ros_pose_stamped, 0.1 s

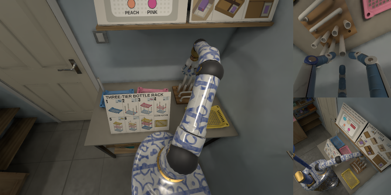R 648 -298 206, 17 -8 -98, 90 43 12, 38, tips 0 -27 146, 23 14 147, -23 14 146. Base. Camera 14 140 787, 59 -9 -80, -15 -99 0
pose: {position: {x: 0.6483, y: -0.2985, z: 0.2062}, orientation: {x: 0.535, y: 0.839, z: 0.011, w: 0.096}}
gripper: {position: 0.0377}
thumb: {thumb_x: 0.0000, thumb_y: -0.0269, thumb_z: 0.1464}
index: {index_x: 0.0232, index_y: 0.0141, index_z: 0.1468}
middle: {middle_x: -0.0227, middle_y: 0.0137, middle_z: 0.1461}
base: {forward: 0.0000, left: 0.0000, turn_left: 0.000}

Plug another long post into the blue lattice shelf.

pose: {position: {x: 0.6488, y: -0.2981, z: 0.2065}, orientation: {x: 0.535, y: 0.839, z: 0.011, w: 0.099}}
gripper: {position: 0.0379}
index: {index_x: 0.0240, index_y: 0.0143, index_z: 0.1468}
middle: {middle_x: -0.0226, middle_y: 0.0136, middle_z: 0.1461}
